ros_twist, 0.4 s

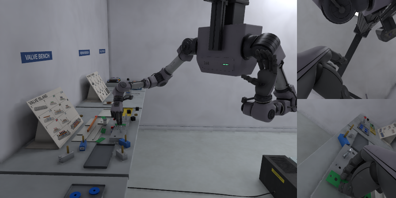R 427 -454 61, 0 8 -100, 61 79 6, 10, tips 15 32 125, 21 54 124, 5 60 127, -12 42 57, -28 39 52. L 244 278 483, 76 -17 62, 61 -13 -78, 96, tips 15 12 123, 26 -105 124, 5 -106 125, -16 -106 122, -40 -102 103. Base. Camera 1071 698 545, -59 -77 -24, -80 60 1

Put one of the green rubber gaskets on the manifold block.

right_twist: {linear: {x: -0.001, y: -0.001, z: -0.010}, angular: {x: 0.00, y: 0.00, z: 0.00}}
right_gripper: {position: 0.000}
right_thumb: {thumb_x: 0.000, thumb_y: 0.000, thumb_z: 0.000}
right_index: {index_x: 0.000, index_y: 0.000, index_z: 0.000}
right_middle: {middle_x: 0.000, middle_y: 0.000, middle_z: 0.000}
right_ring: {ring_x: 0.000, ring_y: 0.000, ring_z: 0.000}
right_little: {little_x: 0.000, little_y: 0.000, little_z: 0.000}
left_twist: {linear: {x: 0.000, y: 0.000, z: 0.000}, angular: {x: 0.00, y: 0.00, z: 0.00}}
left_gripper: {position: 0.096}
left_thumb: {thumb_x: 0.000, thumb_y: 0.000, thumb_z: 0.000}
left_index: {index_x: 0.000, index_y: 0.000, index_z: 0.000}
left_middle: {middle_x: 0.000, middle_y: 0.000, middle_z: 0.000}
left_ring: {ring_x: 0.000, ring_y: 0.000, ring_z: 0.000}
left_little: {little_x: 0.000, little_y: 0.000, little_z: 0.000}
cmd_vel: {linear: {x: 0.000, y: 0.000}, angular: {z: 0.000}}
